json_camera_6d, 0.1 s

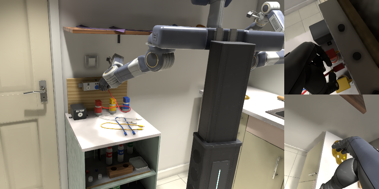R 641 -306 1390, -6 95 31, -23 -31 92, 96, tips 15 -12 123, 21 106 124, 4 106 125, -13 107 122, -28 104 102. L -242 -33 1563, 9 73 68, 85 -41 32, 5, tips 17 -32 106, 18 -62 108, 7 -43 71, -10 -41 61, -22 -40 55. Base. Camera 640, 6 -95 -31
{"right": {"position": [0.641, -0.306, 1.390], "rotation": [-0.971, 0.019, -0.237, -0.231, -0.310, 0.922], "gripper": 0.096, "thumb": [0.015, -0.012, 0.123], "index": [0.021, 0.106, 0.124], "middle": [0.004, 0.106, 0.125], "ring": [-0.013, 0.107, 0.122], "little": [-0.028, 0.104, 0.102]}, "left": {"position": [-0.242, -0.033, 1.563], "rotation": [-0.517, -0.548, 0.657, 0.851, -0.414, 0.324], "gripper": 0.005, "thumb": [0.017, -0.032, 0.106], "index": [0.018, -0.062, 0.108], "middle": [0.007, -0.043, 0.071], "ring": [-0.010, -0.041, 0.061], "little": [-0.022, -0.040, 0.055]}, "base": [0.000, 0.000, 0.000]}

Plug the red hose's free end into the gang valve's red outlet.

{"right": {"position": [0.641, -0.306, 1.391], "rotation": [-0.971, 0.019, -0.237, -0.231, -0.311, 0.922], "gripper": 0.096, "thumb": [0.015, -0.012, 0.123], "index": [0.021, 0.106, 0.124], "middle": [0.004, 0.106, 0.125], "ring": [-0.013, 0.107, 0.122], "little": [-0.028, 0.104, 0.102]}, "left": {"position": [-0.242, -0.033, 1.563], "rotation": [-0.519, -0.550, 0.654, 0.849, -0.416, 0.324], "gripper": 0.006, "thumb": [0.017, -0.032, 0.106], "index": [0.017, -0.062, 0.108], "middle": [0.007, -0.043, 0.073], "ring": [-0.010, -0.041, 0.063], "little": [-0.021, -0.038, 0.058]}, "base": [0.000, 0.000, 0.000]}
